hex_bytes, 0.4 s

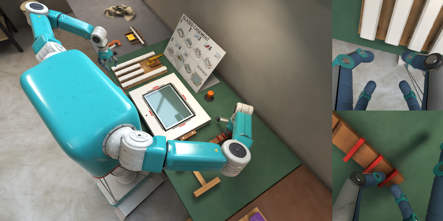R 345 935 449, 0 100 1, 86 -1 51, 15, tips 0 -14 123, 94 0 111, 0 14 123, -96 0 108. L -348 862 872, 1 100 0, 100 -1 1, 58, tips 0 36 123, 35 0 123, 0 -36 123, -35 0 123. Base. Camera 967, 0 85 53, 100 -1 0

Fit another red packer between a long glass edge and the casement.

807803859800800800E088008008008008008008008008008008008008008008008008008008A7800800800800800800800800800800800800800800800
